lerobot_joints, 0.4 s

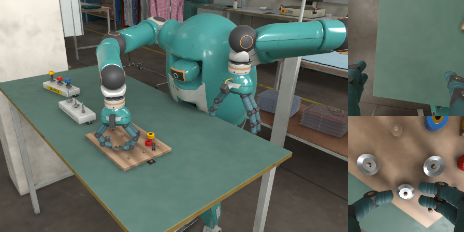R joints 112 13 -81 47 95 -84 -70, 568 85 20, 0 1 -100, -61 79 1, 37, tips 0 -28 129, 12 26 131, -12 26 131. L joints 86 111 -56 128 -70 87 -48, 352 361 139, 0 0 -100, 0 -100 0, 126, tips 0 75 145, 12 -74 147, -12 -74 147. Torso joints 427. Camera 1068 763 531, -67 -60 -43, -67 74 2
{"right_j1.pos": 111.9, "right_j2.pos": 13.3, "right_j3.pos": -80.9, "right_j4.pos": 47.2, "right_j5.pos": 94.8, "right_j6.pos": -84.2, "right_j7.pos": -70.3, "right_grip.pos": 29, "right_thumb_x.pos": 0.0, "right_thumb_y.pos": -27.5, "right_thumb_z.pos": 129.5, "right_index_x.pos": 11.5, "right_index_y.pos": 26.2, "right_index_z.pos": 130.7, "right_middle_x.pos": -11.5, "right_middle_y.pos": 26.2, "right_middle_z.pos": 130.6, "left_j1.pos": 86.2, "left_j2.pos": 110.5, "left_j3.pos": -55.8, "left_j4.pos": 128.4, "left_j5.pos": -70.2, "left_j6.pos": 86.8, "left_j7.pos": -47.6, "left_grip.pos": 100, "left_thumb_x.pos": 0.0, "left_thumb_y.pos": 75.1, "left_thumb_z.pos": 145.4, "left_index_x.pos": 11.5, "left_index_y.pos": -74.0, "left_index_z.pos": 146.6, "left_middle_x.pos": -11.5, "left_middle_y.pos": -74.0, "left_middle_z.pos": 146.6, "t1.pos": 427.5}

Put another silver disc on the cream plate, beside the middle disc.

{"right_j1.pos": 111.7, "right_j2.pos": 13.3, "right_j3.pos": -81.0, "right_j4.pos": 47.3, "right_j5.pos": 94.6, "right_j6.pos": -84.0, "right_j7.pos": -70.3, "right_grip.pos": 21, "right_thumb_x.pos": 0.0, "right_thumb_y.pos": -21.5, "right_thumb_z.pos": 129.5, "right_index_x.pos": 11.5, "right_index_y.pos": 21.2, "right_index_z.pos": 130.7, "right_middle_x.pos": -11.5, "right_middle_y.pos": 21.2, "right_middle_z.pos": 130.6, "left_j1.pos": 86.2, "left_j2.pos": 110.6, "left_j3.pos": -55.8, "left_j4.pos": 128.4, "left_j5.pos": -70.2, "left_j6.pos": 86.8, "left_j7.pos": -47.6, "left_grip.pos": 100, "left_thumb_x.pos": 0.0, "left_thumb_y.pos": 75.1, "left_thumb_z.pos": 145.4, "left_index_x.pos": 11.5, "left_index_y.pos": -74.0, "left_index_z.pos": 146.6, "left_middle_x.pos": -11.5, "left_middle_y.pos": -74.0, "left_middle_z.pos": 146.6, "t1.pos": 427.5}
